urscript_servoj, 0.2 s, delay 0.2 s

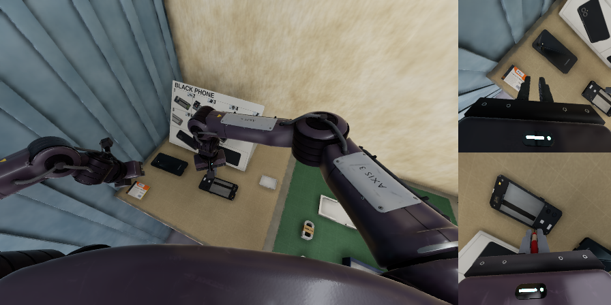R joints 80 -10 -102 62 -77 -4 144, 451 108 905, 0 -1 -100, -32 95 0, 10. L joints 98 99 -116 131 -56 -26 -48, 385 370 972, 40 5 -91, 30 -95 8, 17. Torso joints 810. Base. Head 5 54. Camera 126 9 1512, 58 5 -81, 9 -100 0
servoj([1.4035, -0.1745, -1.7820, 1.0862, -1.3386, -0.0618, 2.5155]) # right
rq_move(231) # right
servoj([1.7139, 1.7293, -2.0217, 2.2934, -0.9836, -0.4624, -0.8318]) # left
rq_move(215) # left
set_torso([0.810])
set_base([0.000, 0.000, 0.0000])
set_head([0.0886, 0.9422])

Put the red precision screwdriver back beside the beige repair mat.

servoj([1.4302, -0.1628, -1.7707, 1.1199, -1.3581, -0.0455, 2.5372]) # right
rq_move(255) # right
servoj([1.7214, 1.7555, -1.9888, 2.3266, -1.0429, -0.2152, -0.5901]) # left
set_base([0.000, 0.000, 0.0001])
set_head([0.0911, 0.9425])
